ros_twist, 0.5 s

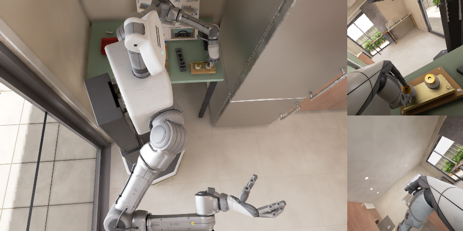R 313 -531 469, 96 24 13, 18 -91 37, 104, tips 9 -10 133, 25 112 135, 7 113 135, -11 113 131. L 559 258 55, 0 0 -100, 18 98 0, 12, tips 15 -32 134, 16 -70 135, 7 -49 68, -11 -46 60. Base. Camera -22 -415 1263, 16 32 -93, 92 -39 2

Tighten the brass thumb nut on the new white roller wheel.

right_twist: {linear: {x: -0.001, y: 0.000, z: 0.000}, angular: {x: 0.00, y: 0.00, z: 0.00}}
right_gripper: {position: 0.104}
right_thumb: {thumb_x: 0.000, thumb_y: 0.000, thumb_z: 0.000}
right_index: {index_x: 0.000, index_y: 0.000, index_z: 0.000}
right_middle: {middle_x: 0.000, middle_y: 0.000, middle_z: 0.000}
right_ring: {ring_x: 0.000, ring_y: 0.000, ring_z: 0.000}
left_twist: {linear: {x: 0.000, y: 0.002, z: -0.002}, angular: {x: 0.02, y: 0.00, z: 1.14}}
left_gripper: {position: 0.015}
left_thumb: {thumb_x: -0.001, thumb_y: 0.009, thumb_z: -0.001}
left_index: {index_x: 0.000, index_y: -0.003, index_z: 0.000}
left_middle: {middle_x: 0.000, middle_y: 0.000, middle_z: 0.007}
left_ring: {ring_x: 0.000, ring_y: 0.001, ring_z: 0.006}
cmd_vel: {linear: {x: 0.000, y: 0.000}, angular: {z: 0.000}}
